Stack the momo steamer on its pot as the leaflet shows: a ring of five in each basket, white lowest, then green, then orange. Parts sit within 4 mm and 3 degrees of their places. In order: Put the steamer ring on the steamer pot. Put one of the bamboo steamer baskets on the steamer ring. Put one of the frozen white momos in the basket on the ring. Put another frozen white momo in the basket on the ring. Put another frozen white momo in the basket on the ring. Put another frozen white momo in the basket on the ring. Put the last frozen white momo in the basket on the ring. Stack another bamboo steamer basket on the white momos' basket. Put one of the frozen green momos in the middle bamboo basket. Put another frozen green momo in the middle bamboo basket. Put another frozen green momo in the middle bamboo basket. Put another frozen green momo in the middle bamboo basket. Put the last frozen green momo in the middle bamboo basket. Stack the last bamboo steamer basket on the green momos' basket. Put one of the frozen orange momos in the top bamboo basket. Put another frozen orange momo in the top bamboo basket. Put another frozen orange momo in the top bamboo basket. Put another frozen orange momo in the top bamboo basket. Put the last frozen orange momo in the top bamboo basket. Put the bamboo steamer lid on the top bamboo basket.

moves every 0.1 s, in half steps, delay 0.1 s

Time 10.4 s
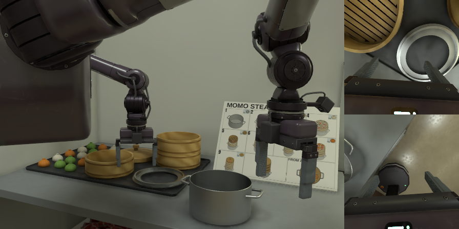C509 R551557395500600500538500407110e532466327 L469586513500600500599500515110e401488522

hold
hold
hold
hold
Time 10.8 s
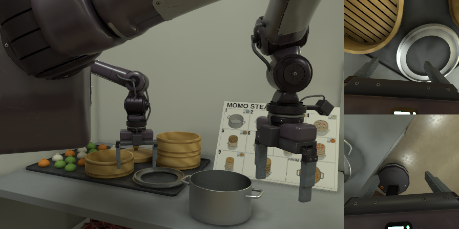C509 R551557395500600500538500407110e532467327 L469587513500600500599500515110e401489522

L499500498
L496508497500500500460
L496522497500500500460
L497534499500500500460
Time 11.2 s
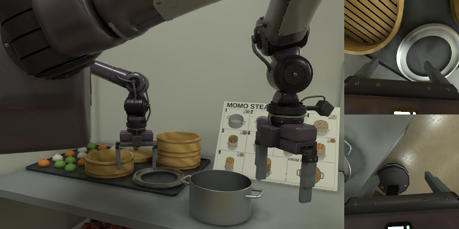C509 R551557395500600500538500407110e532467327 L468589513500600500599500515110e402489523

L497540499
Re502502504 L498538496500500500460e517510502
L498528496502500499460
L498516496502500499465
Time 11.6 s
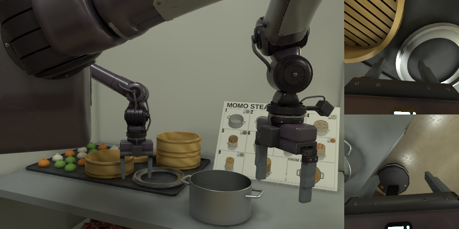C509 R551558395500600500538500407110e532467327 L468598513499600500599501515064e405491523

hold
hold
L499498498500500500460
L499498498500500500460
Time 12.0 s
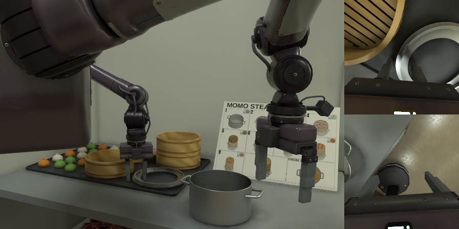C509 R551558395500600500538500407110e532467327 L468598513500600500599500515030e405491523

L499498498500500500470
hold
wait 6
L500478496
L504456491
